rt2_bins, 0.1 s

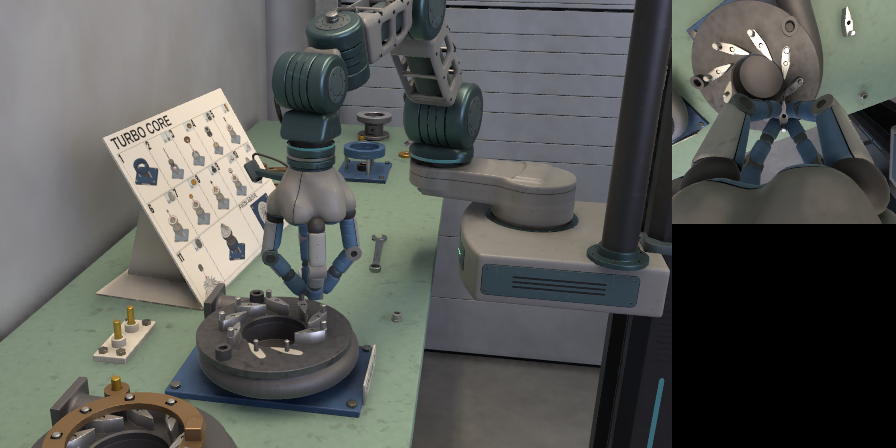R 359 404 128, 0 -1 -100, -94 -34 1, 14, tips 0 -17 156, 16 0 157, 0 17 156, -18 0 156. Base. Camera 160 1299 555, 17 -92 -35, -98 -19 1

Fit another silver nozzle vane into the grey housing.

0 129 144 125 128 128 144 254 128 128 128 128 128 128 128 128 128 128 128 128 128 128 128
